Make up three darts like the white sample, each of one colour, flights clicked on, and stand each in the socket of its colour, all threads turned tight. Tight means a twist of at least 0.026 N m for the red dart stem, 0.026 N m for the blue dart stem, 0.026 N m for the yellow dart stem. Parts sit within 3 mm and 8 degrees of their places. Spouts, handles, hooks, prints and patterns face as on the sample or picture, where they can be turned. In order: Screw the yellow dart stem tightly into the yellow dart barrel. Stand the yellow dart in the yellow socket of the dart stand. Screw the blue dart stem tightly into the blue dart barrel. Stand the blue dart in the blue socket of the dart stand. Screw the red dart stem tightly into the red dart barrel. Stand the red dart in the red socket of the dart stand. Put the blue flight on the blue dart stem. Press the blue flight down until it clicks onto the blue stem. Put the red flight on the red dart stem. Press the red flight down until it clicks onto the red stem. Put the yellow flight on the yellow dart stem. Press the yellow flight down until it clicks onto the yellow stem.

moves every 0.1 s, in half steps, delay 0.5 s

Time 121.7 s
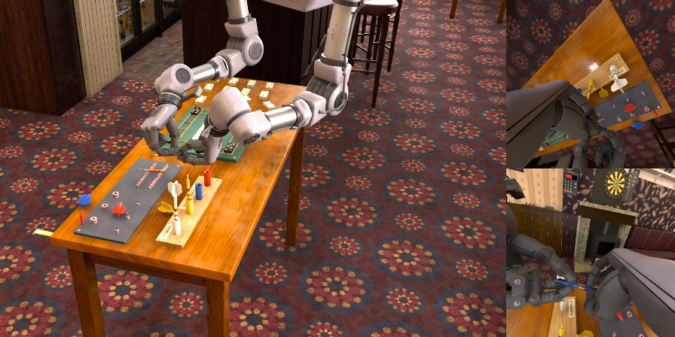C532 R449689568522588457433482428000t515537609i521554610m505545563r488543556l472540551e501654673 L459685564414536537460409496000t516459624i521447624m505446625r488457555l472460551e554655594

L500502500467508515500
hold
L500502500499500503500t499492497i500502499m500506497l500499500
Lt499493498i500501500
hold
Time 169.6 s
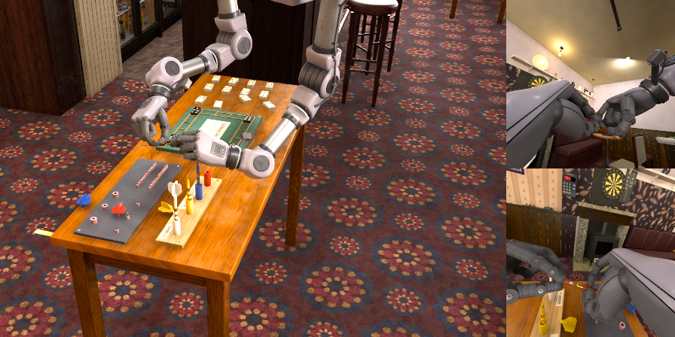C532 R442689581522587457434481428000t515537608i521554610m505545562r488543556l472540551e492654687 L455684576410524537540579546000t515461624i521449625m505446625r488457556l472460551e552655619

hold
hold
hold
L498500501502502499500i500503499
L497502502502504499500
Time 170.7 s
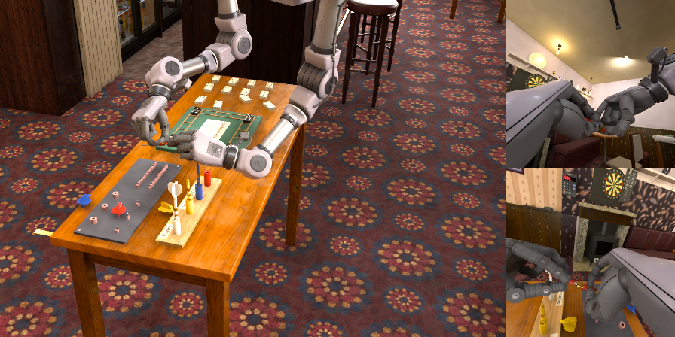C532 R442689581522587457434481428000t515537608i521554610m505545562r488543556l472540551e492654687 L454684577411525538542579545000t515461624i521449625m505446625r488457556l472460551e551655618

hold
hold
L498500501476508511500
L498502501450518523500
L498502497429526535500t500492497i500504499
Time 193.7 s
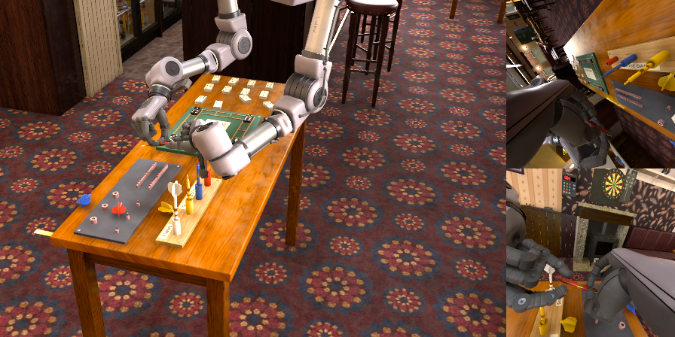C532 R442689581522587457434481428000t515537609i521553610m505545562r488543556l472540551e492654687 L454685577416533544447475419018t515469624i522437625m505436625r489460566l473462560e538651585

L500502507596466461500
L500500507596466461500
L500498507595466462500
L499496506590466462500
L499496506581470466500
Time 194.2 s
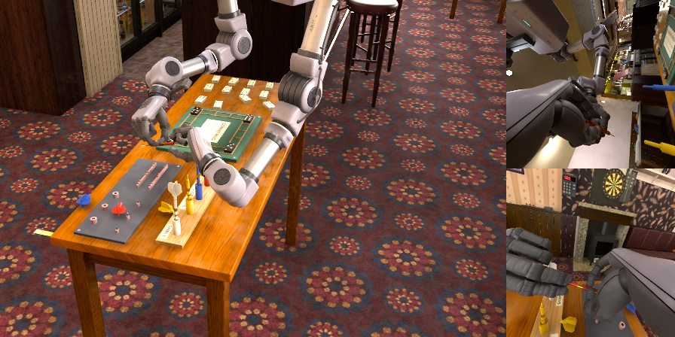C532 R442689581522587457434481428000t515537609i521553610m505545562r488543556l472540551e492654687 L454685577413523544484571431018t515469624i522437625m505436625r489460566l473462560e535650586

L501496504561478477500
L500496500534486487500
hold
hold
hold
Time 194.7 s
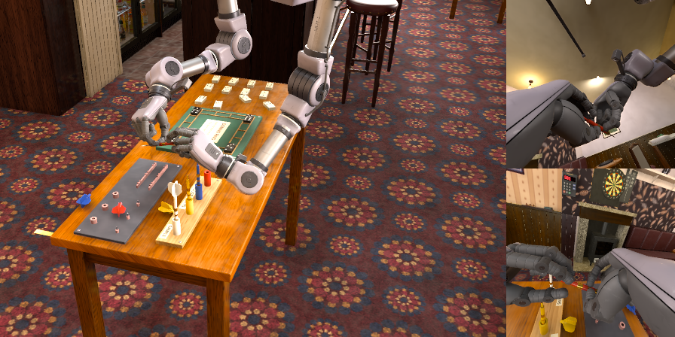C532 R442689581522587457434481428000t515537609i521553610m505545562r488543556l472540551e492654687 L453685578409521536527595514018t515469624i522437625m505436625r489460566l473462560e545655609

L498498497501506497500t500499500i500501500m500502500
L497498492502512496500t500496500i500504500m500505500
L497498492501510497500m500505500
L497500499t500496500i500504500m500505500
Lt500496500i500504500m500505500
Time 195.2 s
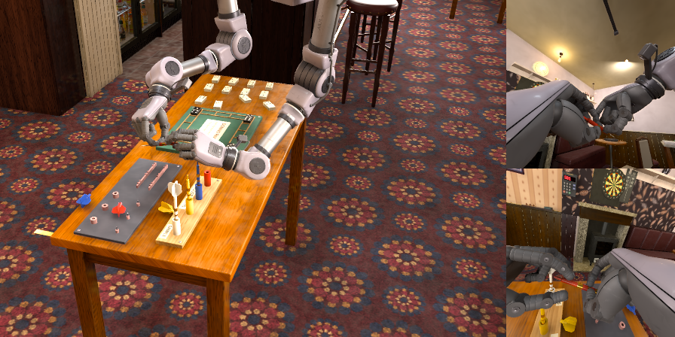C532 R442689581522587457434481428000t515537609i521553610m505545562r488543556l472540551e492654687 L453685578408522533535583543018t515469624i522437625m505436625r489460566l473462560e549655620

Li500504500m500505500
Lt500496500i500505500m500505500
Lt500496500i500505500m500503500
Lt500501500i500505500m500500499
L500500500497502502500t500498499i500501499m500503498
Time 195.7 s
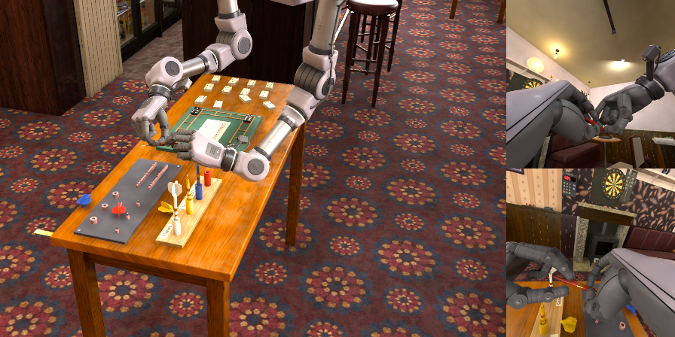C532 R442689581522587457434481428000t515537609i521553610m505545562r488543556l472540551e492654687 L453684577410523538539582542011t515466624i522440625m505441625r489460566l473462560e549655617

L500502500481506510500t500493497i500501498m500505497r500500498l500500498
L500502500458514520500t500490497i500502499m500506498r500500497
L499502498437520532500t500493498i500501499m500505498l500500497
L499504496421526540500i500502499r500500497
L499504496413528543500t500494498i500503499m500506498r500500497l500500498
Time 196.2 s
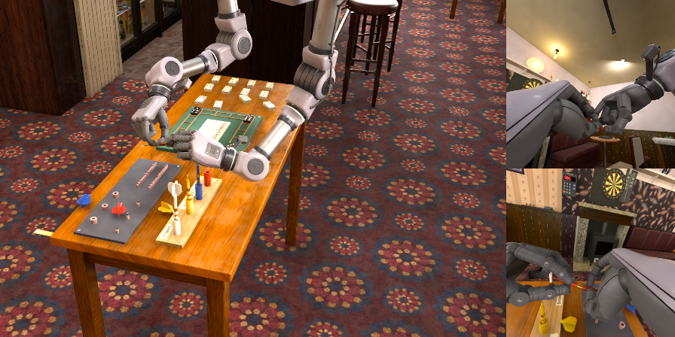C532 R442690581522587457434481428000t515537609i521553610m505545562r488543556l472540551e492654687 L453684578410523538539582542001t516462625i521447625m505445626r489460566l473462560e549655617

L501502497410528542500t500492497m500506497l500500498
L501502497410528542500i500504499r500500497l500500498
L501502497409528540500t500491497m500507497l500500498
L501500497411528539500r500499497l500499498
L499500498409528540500l500499498
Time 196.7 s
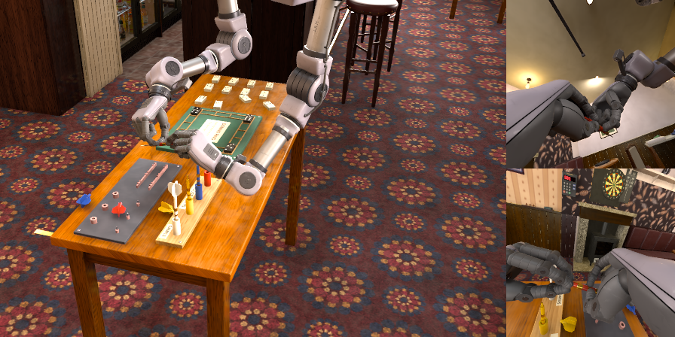C532 R442690581522587457434481428000t515537609i521553610m505545562r488543556l472540551e492654687 L453685578411520541521598497000t516460624i521447624m505446625r489460562l473462557e541654602

L499500498410526538500
L499500498410524538500t499491497m500506497r500499499l500499498
L500500500412524537500
L499498498413526536500
L499496498410526535500r500499499l500499499
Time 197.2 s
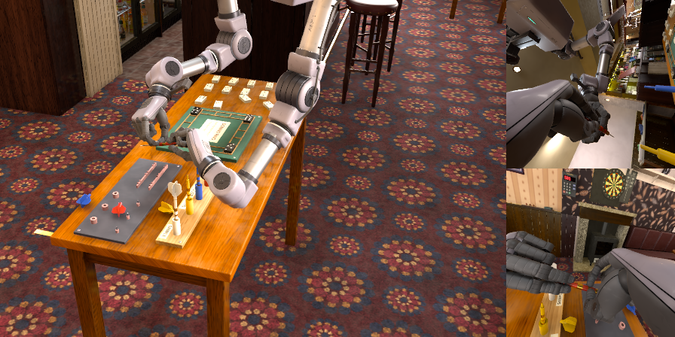C532 R442690581522587457434481428000t515537609i521553610m505545562r488543556l472540551e492654687 L453686578413522545477562425000t516460624i521448624m505447625r489460558l473462554e533649584

L499496498409526536500
L501496502409528536500
L499496503409528536500
L498496501410526535500
L499496503410526535500
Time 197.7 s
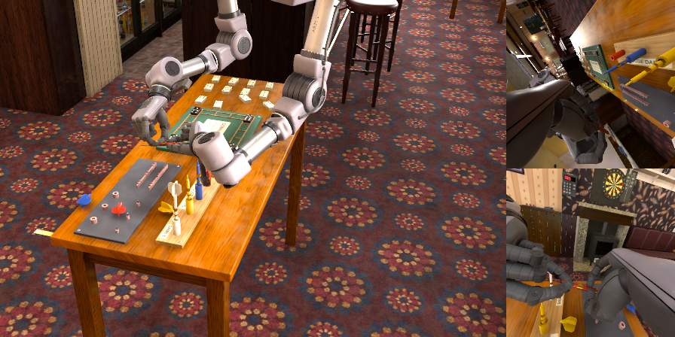C532 R442690581522587457434481428000t515537609i521553610m505545562r488543556l472540551e492654687 L453686577414528544451486414000t516460624i521448624m505447625r488458556l472461551e538651586

L499496503409526536500
L501496504409526536500
L502498503409524536500
L502500503412524537500
L503500505424522531500
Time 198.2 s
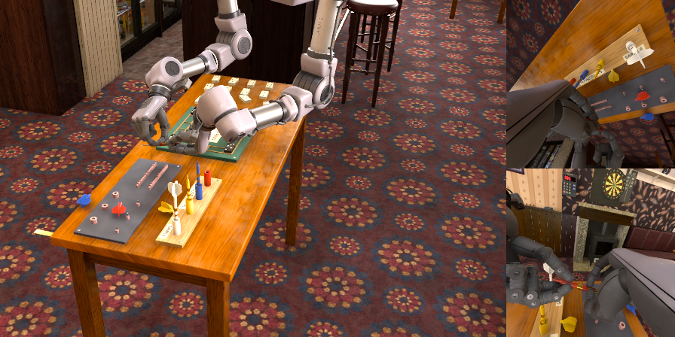C532 R442689581522587457434481428000t515537609i521553610m505545562r488543556l472540551e492654687 L452685577414534538456412480000t518460624i521448625m505449625r488457556l472460551e546655602

Ri499487490 L502500503442516524500
L500500500467508515500t496494498
hold
L502500499499498503500
hold
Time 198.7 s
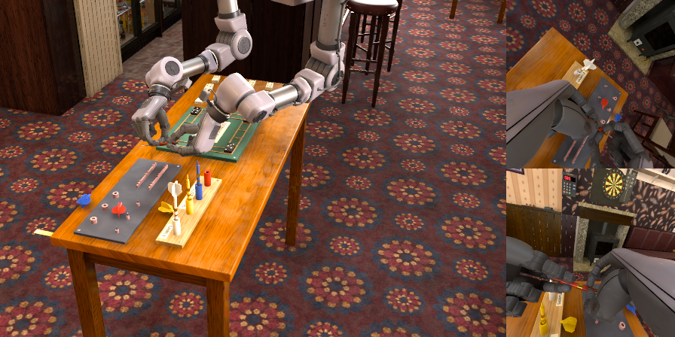C532 R442689581522587457434481428000t515537609i521553610m505545562r488543556l472540551e492654686 L452684578411534531492422562000t520457623i521446625m505452624r488457556l472460551e558653629

hold
L502500499t496496498i500505498
L503500498t499499500i500502500
L505500497t500501500i500499500m500499500
L508498497
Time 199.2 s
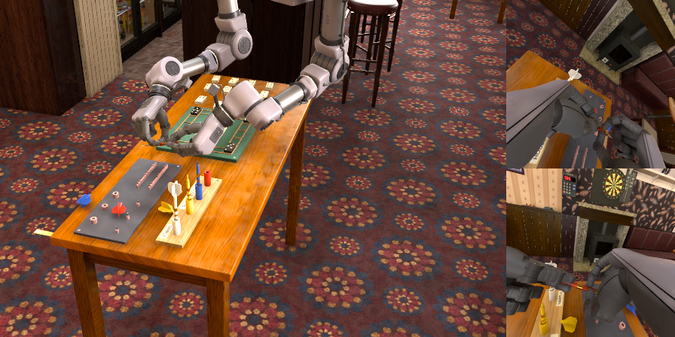C532 R442689581522587456434481428000t515537609i521553610m505545562r488543556l472540551e492654686 L452684578410533528505443582000t521455623i521446625m505452623r488457556l472460551e561651636

L508498497t499501500i500499500m500498500
L508498497t499501500i500499500m500498500
L507500496t499503500i500498500m500497500
L505500497506498498500t497509500i501494499m500489500r500501503l500501502
L502500499523494492500t494514501i501493499m500485501r500501505l500501504
L497500499544486480500t495510501r500501506l500501504
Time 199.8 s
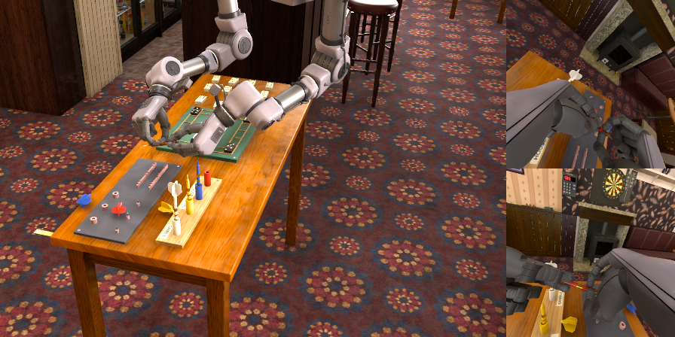C532 R442689581522587456434481428000t516537609i521553610m505545562r488543556l472540551e492654686 L453684578410532528505443582000t523457623i521444626m505452623r488457556l472460551e562651635

L495500496564480470500t496504501i500498500m500495501r500501506l500501505
L495498496581476463500r500501505l500501504
L497500495586474460500i500501500r500501504l500501504
L497500495588474459500t499500500m500501500
L495502496590474458500
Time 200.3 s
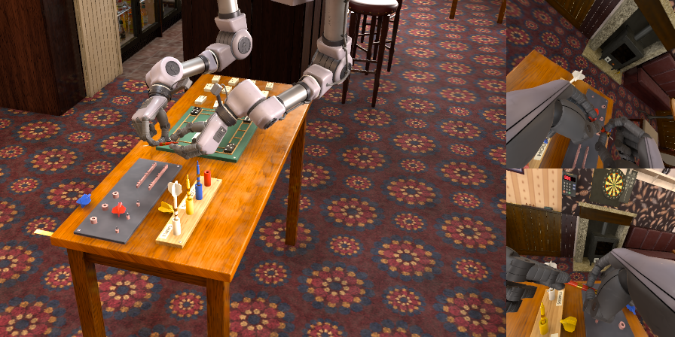C532 R442690581522587457434481428000t516537609i521553610m505545562r488543556l472540551e492654686 L454683577410533528503440580006t521462623i522440625m505444624r488458557l472460551e563651634

L497502495589474461500l500500501
L498504497590474462500
L499504498590474462500
L499504498588472463500
L499504498586472463500
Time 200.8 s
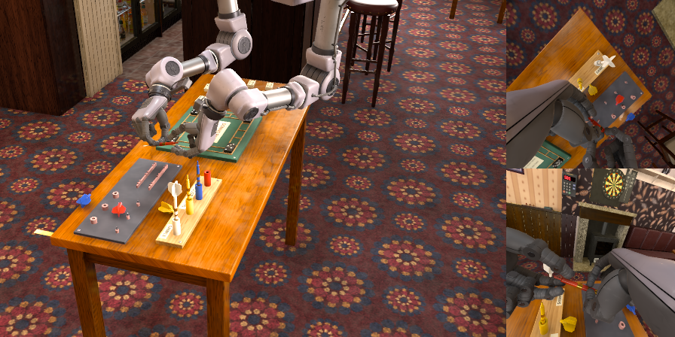C532 R442690581522587457434481428000t516537609i521553610m505545562r488543556l472540551e492654687 L454684577414539534464408516018t515469624i522436625m505436625r489460566l473462559e550655613

L502506499587472462500
L501504502587472464500
L501504504586470463500
Rt503515491i499487491 L501506504586468460500
L501504504585470461500
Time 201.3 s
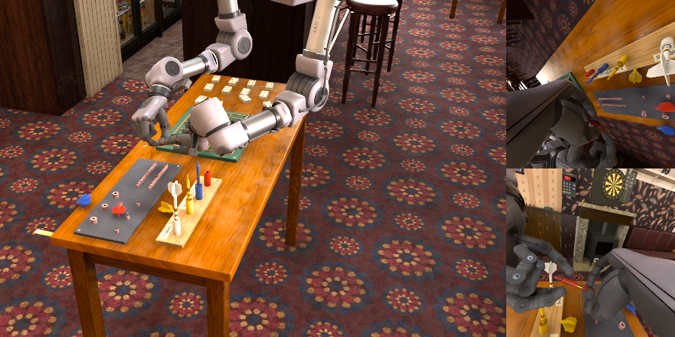C532 R442689581522587457434481428000t516537609i521553610m505545562r488543556l472540551e492654687 L453684576418536544443445439018t515469624i522436625m505437625r489460566l473462560e540652590

L501502504584470464500
L499502506571474470500
L499502506554480476500
L499500503529490486500
L500502500511496495500
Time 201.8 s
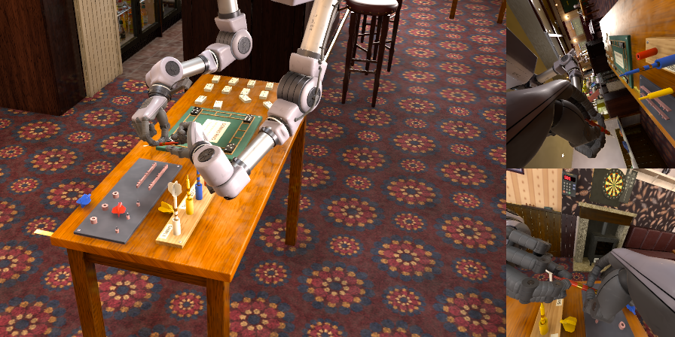C532 R442689581522587457434481428000t515537609i521553610m505545562r488543556l472540551e492654687 L453685577417528548460529413018t515469624i522436625m505437625r489460566l473462560e534649582

L499500498
L500498500498500501500
hold
hold
L499500498499500498500t500499500i500501500
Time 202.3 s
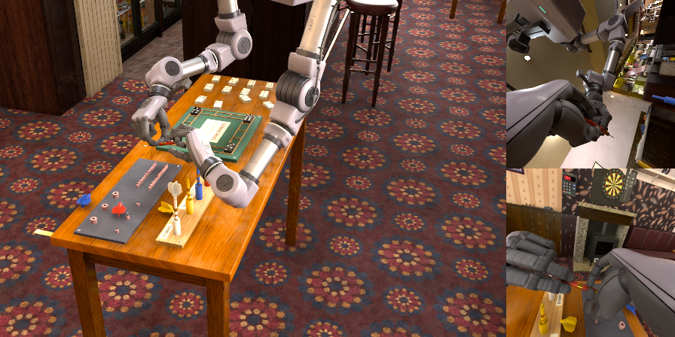C532 R442690581522587457434481428000t515537609i521553610m505545562r488543556l472540551e492654687 L453685578414523546489579440018t515469624i522436625m505437625r489460566l473462560e534650586

L499498498499502496500t500495500i500504500m500504500
hold
L498500501499500498500t500495500i500504500m500504500
Lt500496500i500504500m500504500
L498500501t500496500i500504500m500504500
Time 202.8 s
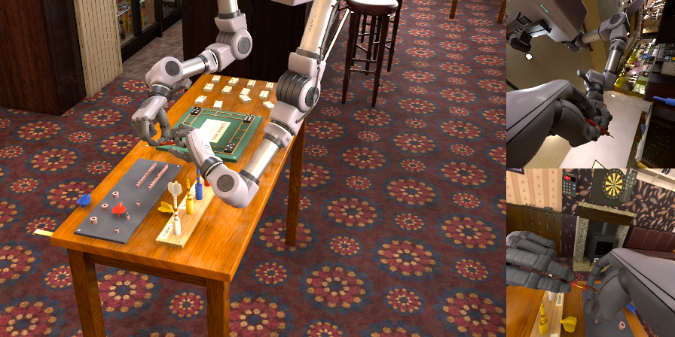C532 R442690581522587457434481428000t515537609i521553610m505545562r488543556l472540551e492654687 L453685578414522545489579440018t515469624i522436625m505437625r489460566l473462560e534650586

Lt500496500i500504500m500504500
Lt500496500i500505500m500504500
Lt500501500i500505500m500499500
L500500500497502502500t500498500i500502500m500501500
L500502500482506509500t501494498i500501499m500502499l500500499
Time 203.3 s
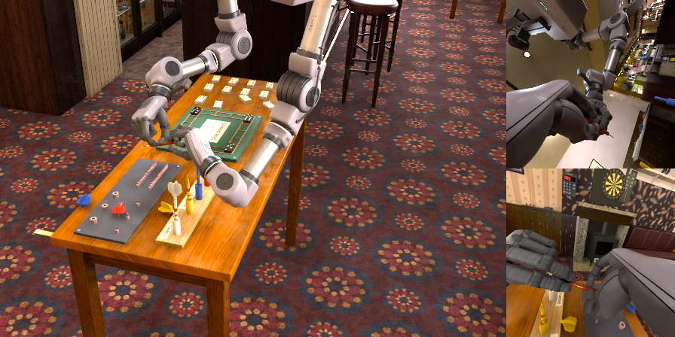C532 R442690581522587457434481428000t515537609i521553610m505545562r488543556l472540551e492654687 L453685578415525546491579440008t515464624i521441625m505441625r489460566l473462560e534650586

L500502500464510519500t501489496i500502498m500505498r500500497l500500497
L499502498446514531500t500493498i500501499m500504499
L502502499430518539500t500494498i500502499m500504498r500500497
L502502499423518539500t500494498i500503499m500505498r500500497l500500498
L503502501423518536500t499492497m500505497l500500498
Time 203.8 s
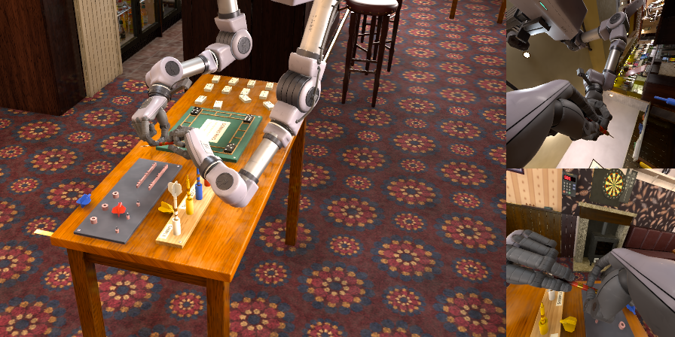C532 R442690581522587457434481428000t515537609i521553610m505545562r488543556l472540551e492654687 L453685578415525546490579439002t515462625i521447626m505444625r489460566l473462560e534650586

L501500502420520536500t499491497i500504499r500500497l500500498
L499498498419522534500m500505498r500499497l500500498
L499498498420524531500i500504498l500499498
Rt504513493i499489492r500500499 L499498498421522528500t499491496i500504498m500504498r500499497l500499498
Rt504511494i499491494 L500496500434518524500
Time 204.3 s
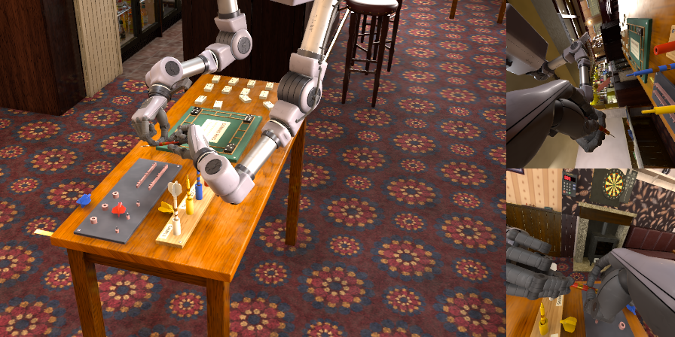C532 R442689581522587457434481428000t515537609i521553610m505545562r488543556l472540551e492654687 L453686577413524544464531412000t516459624i521447625m505445625r489460562l473462556e535650584

Rt503507496i499494496 L500496500448514520500r500499498l500499498
Rt503508496 L501498497471508510500
Ri499493495 Lt497494498i500503499m500502499r500499499
Rt503509495i499492495 Lt497495498l500499499
Rt503511494i499490494 Lt497494498
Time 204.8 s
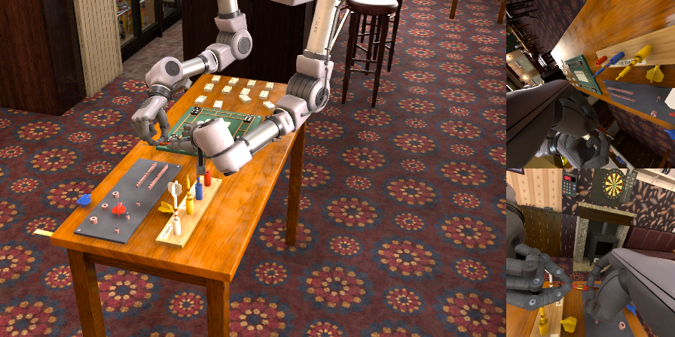C532 R442689581522587457434481428000t514537608i521553610m505545562r488543556l472540551e492654686 L452686577414529541449453427000t518457624i521447625m505446625r488459558l473461553e541653590

Rt504514492i499488492r500500501 Lt498495498
Rt505520488i499482487m500500501 L503500501t499498500i500501500m500501500
Rt505521486i499481485 L504498499t500501500i500499500m500499500l500501501
Rt505522486 L506498498
L507500496i500499500m500498500
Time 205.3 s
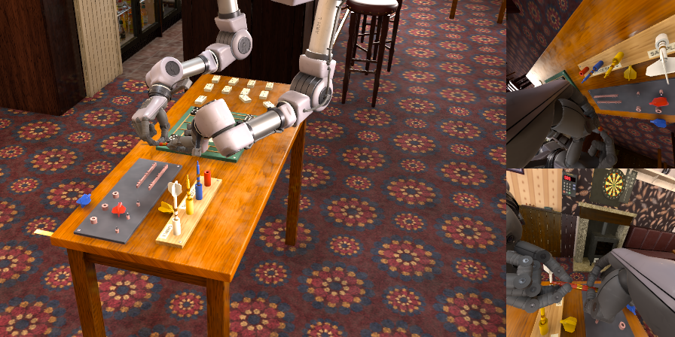C532 R442689581522587457434481428000t515537609i521553610m505545562r488543555l472540551e492654686 L452685577414532540450433445000t519457623i521446625m505446624r488457556l472460551e543654594

Rm500500499 L508500497t499501500m500498500
Lt499503500i500498500m500496500
L502500499t498508500i501494499m500493500r500501503l500501502
L498502501501500502500t497509500i501493499m500492500r500501505l500501504
R501498497501494497500 L497502502505500511500i500496500r500501506l500501505
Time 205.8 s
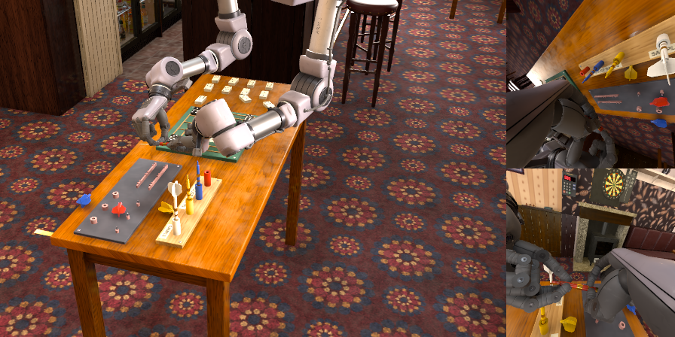C532 R442690581522587457434481428000t515538608i521553610m505545563r488543556l472540551e492654686 L453685577414532540450433445000t520458624i521445625m505446624r488457556l472460551e544654594

R502498496501486494500 L498504504508500519500t497504501m500498501r500501506l500501505
R502496492500474493500 L501502504512500526500m500501501r500501505l500501504
R501494490501464490500 L503498505516498528500r500501504
R501494487501460490500 L505498504518496531500
R501494487501460490500 L505498504521496532500
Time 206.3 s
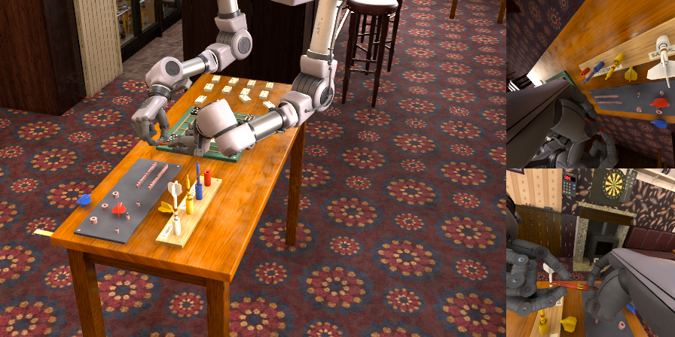C532 R442690581522587457434481428000t514539608i521553610m505545562r488543556l472540551e492654687 L453685577414531540450433445011t518465624i522439624m505439624r488458558l473461553e544654594

R504494488501460490500 L504500507521494532500
R504494488501460490500 L502498506522490533500m500501499
R504494488503460491500 L499498506523488538500
R503494486503458491500t508516490i499484488m500501500r500500499l500501499 L499500506522486541500
R502494484501460490500t507512493i499487491 L497500507521484543500
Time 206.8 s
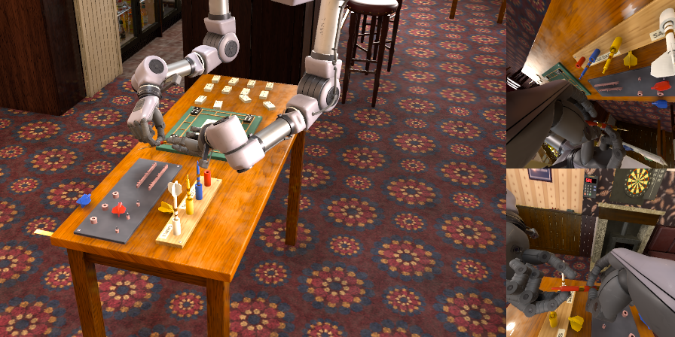C532 R443688579538586465453485413000t512540608i521553610m505545562r488543556l472540551e480655683 L453684578409506541467431436017t515469625i522438625m505437626r489460566l473463559e549654594

R503494486501462490500t508514492i499485490 L494500506518482546500
R506494487502460489500t508515491i499484489 L493500507513478549500
R505494485501460490500t508518489i499482487 L491500504510478548500
R502496489500470493500t507520488i499481485 L492500503505482537500
R503498493501482494500t507521487i499480484l500500501 L496498501502486525500
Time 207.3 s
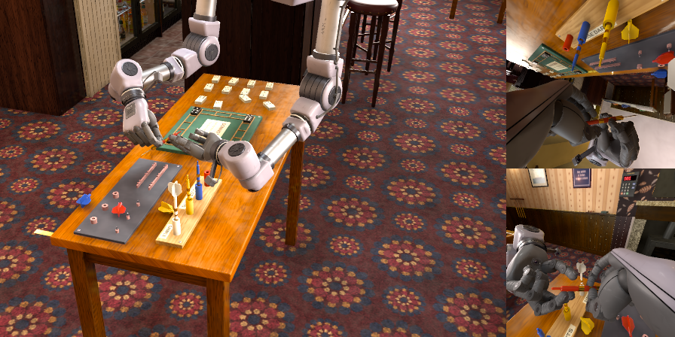C532 R445687577556582485488490401000t512539608i521553610m505545562r488543556l472540551e465654672 L454682579410467530496439421017t515469625i522438625m505437625r489460566l473463559e550655598

R502500496502490499500 L498500501499492513500
hold
R500500500500500500500
hold
L501500502
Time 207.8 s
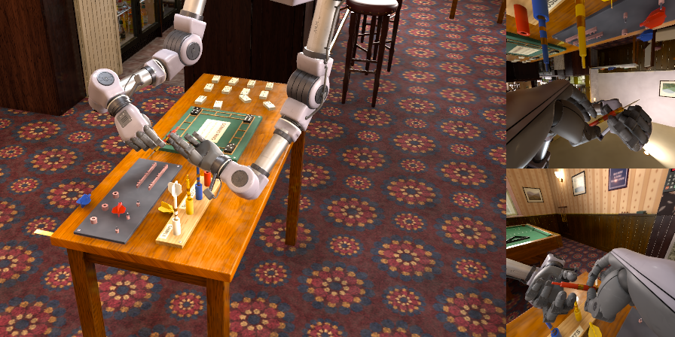C532 R446685574564576506521490403000t514539608i521553610m505546562r488543555l472541550e453648658 L453681579428431509533455417016t515469625i522438625m505438625r489460566l473463559e541654600

L501498502501494494500
L499496503502488489500
R500500500 L499494506501486487500
L498494504501486487500
L498496501
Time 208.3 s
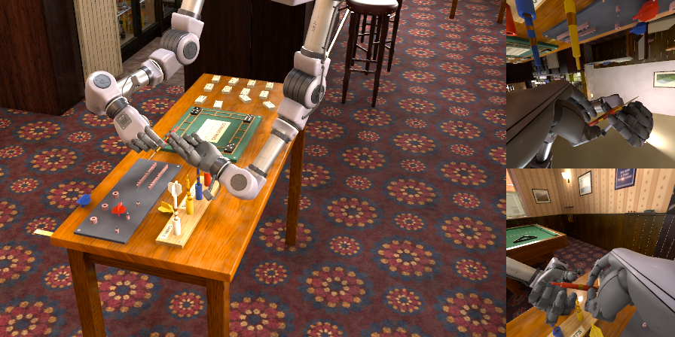C532 R446685574565576509525490404000t514539608i521553610m505546562r488543555l472541551e452647656 L453681579432427507538457418016t515469625i522438625m505438625r489460566l473463559e539654600

L500500500501496497500
hold
L500500500500500500500
Lt500498499i500501500m500501500
Lt500494499i500504500m500504500
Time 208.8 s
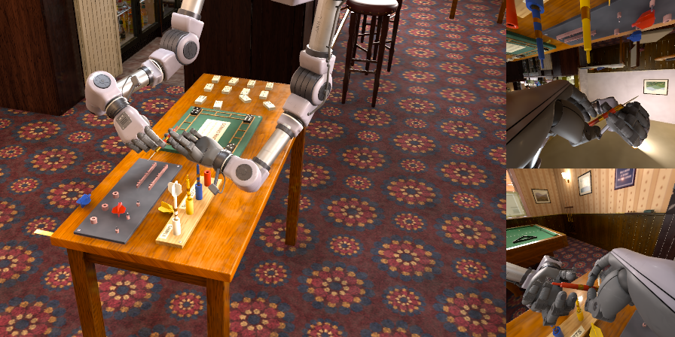C532 R446685574565576509525490404000t514539608i521553610m505546562r488543555l472541551e452647656 L452680580426433500542454422016t515469625i522438625m505438625r489460566l473463559e546655609

Lt500495500
Li500504500m500504500
Lt500497500i500504500m500504500
Lt500496500i500504500m500504500
Lt499500500i500505500m500505500
Lt500497499i500501499m500501499
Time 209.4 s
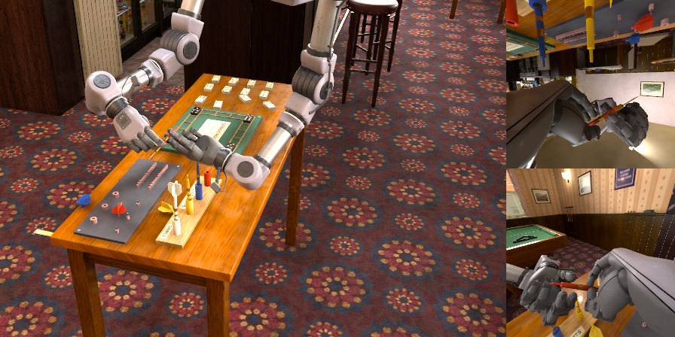C532 R446685574565576509525490404000t514539608i521553610m505546562r488543555l472541551e452647656 L452680580425434499542454422013t515467624i522439625m505439625r489460566l473463559e546655610

Lt501492497i500502498m500502498r500500499l500500499
Lt502486495i500504498m500503497r500500497l500500497
Li500505498m500505497
Li500506498r500500497
Lr500500497l500500498
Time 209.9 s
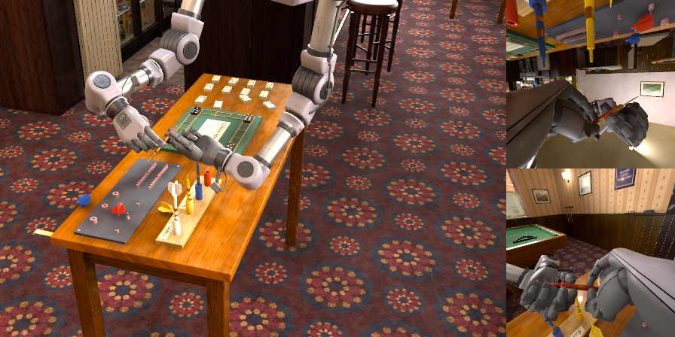C532 R446685574565576509525490404000t514539608i521553610m505546562r488543555l472541551e452647656 L452680580425434499542454422005t515464625i521444626m505444626r489460566l473463559e546655610

Lm500505498l500500498
Lr500500497l500500498
L500500500499502498500t501487496i499507498m500506498r500499497l500499498
L502498499492506491500t502485494m500507497l500499498
L502498496485512484500i499508497r500499498l500499498
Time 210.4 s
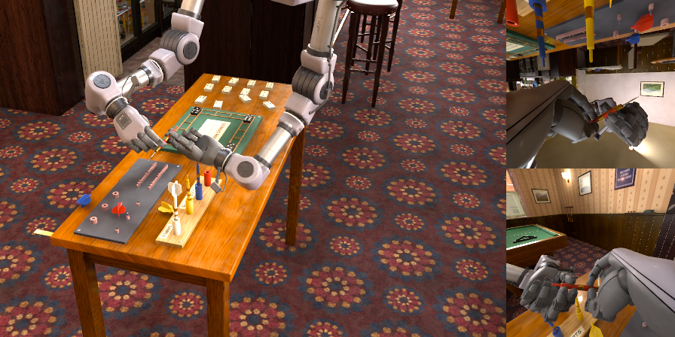C532 R446685574565576509525490404000t514539608i521553610m505546562r488543555l472541551e452647656 L452680580425434499542454422003t515462624i521444625m505444624r489460563l473463556e546655610

Rt509521487i499479483 L504496492477520477500t502484494r500499498
L503494493473524470500m500507497l500499499
L502492492471526467500
L503492493469526468500
L500492493468526466500
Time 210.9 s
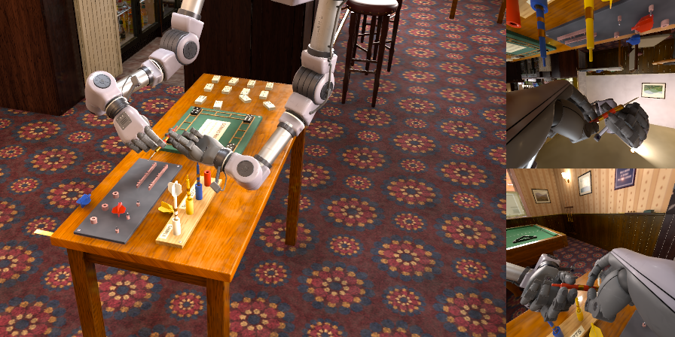C532 R446685574565576509525490404000t514539608i521553610m505546562r488543555l472541551e452647656 L452680580424435500541452422003t515462624i521444625m505444625r488459559l473462553e547655609

L500492493471526467500t502486495i499510496m500508496r500499499l500499499
L498492494471528467500
L498492494469526468500
L499492496474522472500
L499494498481516479500
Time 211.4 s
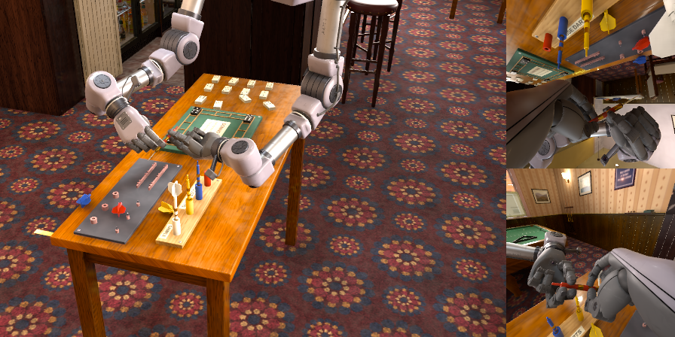C532 R446685574565576509525490404000t514539608i521553610m505546562r488543555l472541551e452647656 L452679579413463532507426433002t515461623i521443625m505444625r488458556l472461552e552655601

L499496498490510488500
L500500500498504497500
L501504502510492512500t501488496
L502508503520484523500
L504506502515486516500
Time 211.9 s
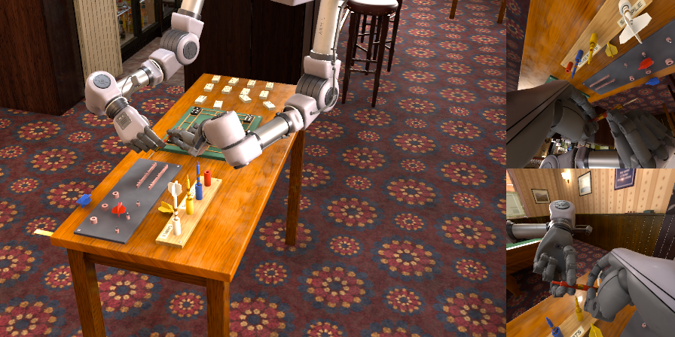C532 R446685573565576509525490404000t515538608i521553610m505546562r488543555l472541551e452647656 L452679579418500557471414458002t515460623i521443625m505444625r488457555l472460551e547654593

hold
hold
hold
Lt501491497i499508497m500507497
Lt500497499i500503499m500502499
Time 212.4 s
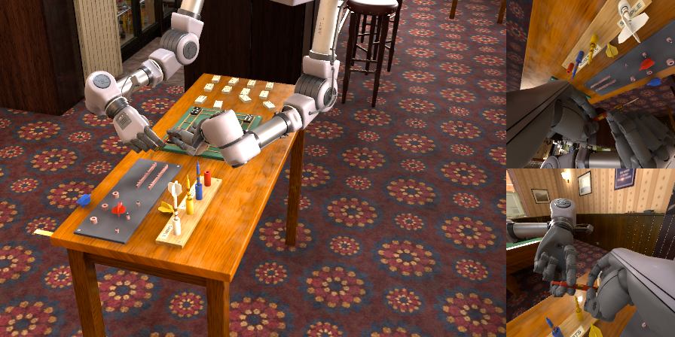C532 R446685574565576509525490404000t515538608i521553610m505546562r488543555l472541551e452647656 L452679579417496555474415455002t515460623i521443625m505444625r488457555l472460551e547654593

Lt500501500i500499500m500499500
hold
Lt500501500i500499500m500499500
Lt500501500
Lt500501500i500499500m500499500
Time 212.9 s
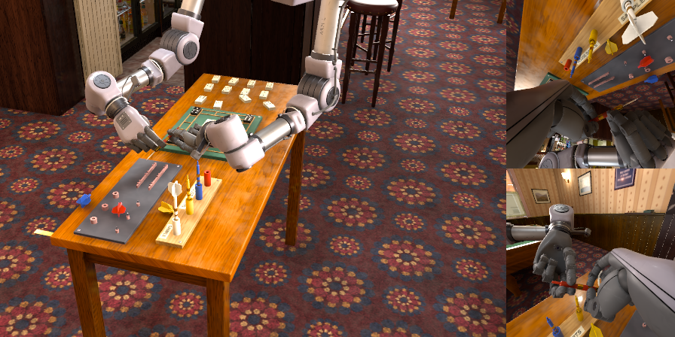C532 R446685574565576509525490404000t515538608i521553610m505546562r488543555l472541551e452647656 L453679579415493553477415452002t515460623i521443625m505444625r488457555l472460551e548654594

Lt500501500
hold
hold
L500502500502504503500
L500502500502508506500
L499502498502508506500
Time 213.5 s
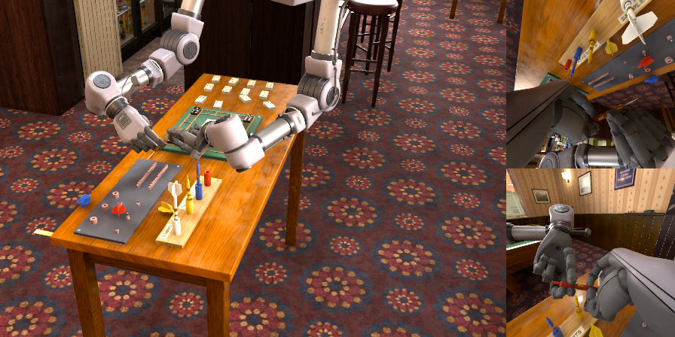C532 R446685574565576509525490404000t515538608i521553610m505546562r488543555l472541551e452647656 L453679579415493553477415452007t515462623i522441626m505441626r488457555l472460551e548654594

L499502498501508504500
hold
Lt500499500
hold
hold
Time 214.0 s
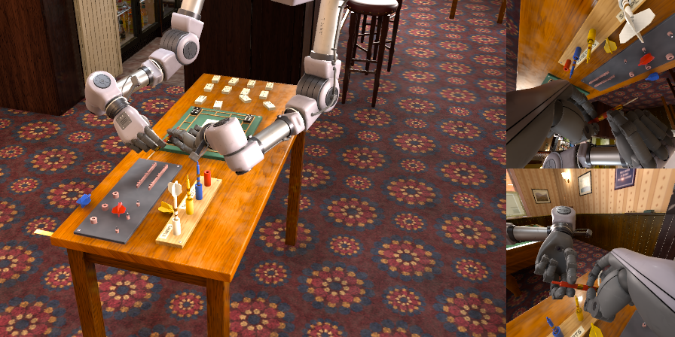C532 R446685574565576509525490404000t515538608i521553610m505546562r488543555l472541551e452647656 L453679579417491555477415452008t515463624i522440626m505441626r488457555l472460551e548654593

Lt500503501i500505500m500505500r500503511l501503509
Li499506500m500506500
Li499507499m500506499
Lt500499500i500503499m500502499
Lt501493498i500503498m500502498r500500499l500499500
Lt501487496i500504498m500504498r500500497l500500498
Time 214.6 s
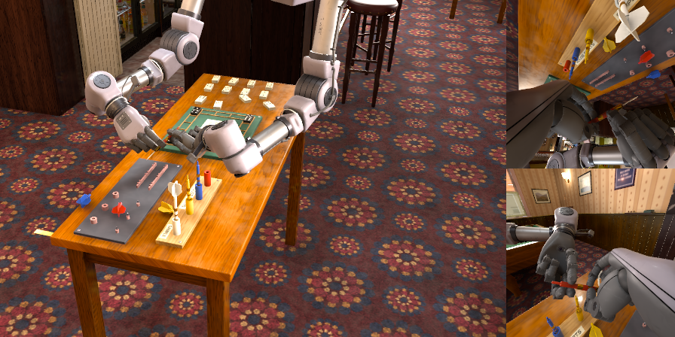C532 R446685574565576509525490404000t515538608i521553610m505546562r488543555l472541551e452647656 L453679579419489558477415453008t515463624i522440626m505441626r488457555l472460551e546654592

Lt501486495i500506497m500505497
Lt501488496r500500497l500500497
Li499507498m500506497r500500497
Ll500500498
Lr500500497l500500498
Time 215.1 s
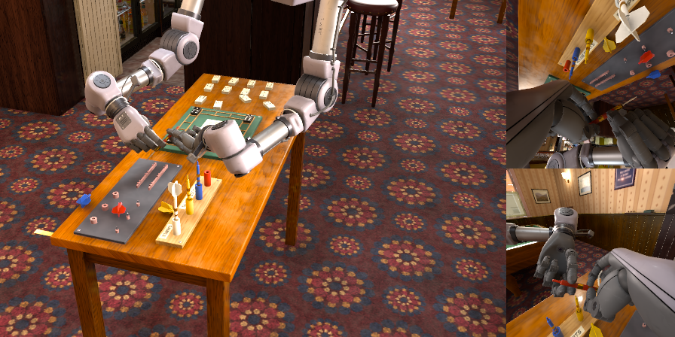C532 R446685574565576509525490404000t515538608i521553610m505546562r488543555l472541551e452647656 L453679579419489558477415453004t515465624i521445625m505446625r489460565l473462559e546654592

hold
Lm500505498r500499497l500499498
Lt501494499i500503499m500503499r500500499l500500499
Lt500499500i500501500m500501500r500500502l500500501
Lt500501500i500499500m500499500
hold
Lt500501499i500499499m500499499
